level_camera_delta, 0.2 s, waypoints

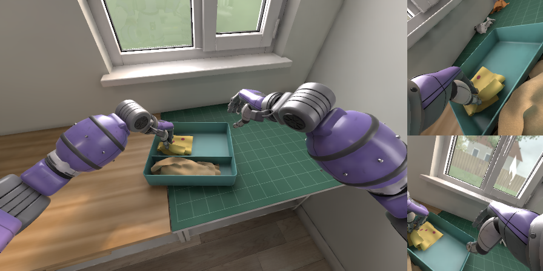R 96 302 386, -31 91 29, -15 -34 93, 39, tips 15 20 124, 21 74 126, 4 74 125, -13 74 122. L -144 463 412, -4 100 -7, -38 -8 -92, 0, tips 17 -41 126, 22 -53 127, 7 -50 127, -13 -47 121. Base. Head 2 45. Camera 515, 0 71 71, 100 0 0

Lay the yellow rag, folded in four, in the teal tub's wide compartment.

R500500500500500500501t500500500i500500499m500500500r500500500 L500497502501499499500t503460480i496525488m498513493r500499500 E499500
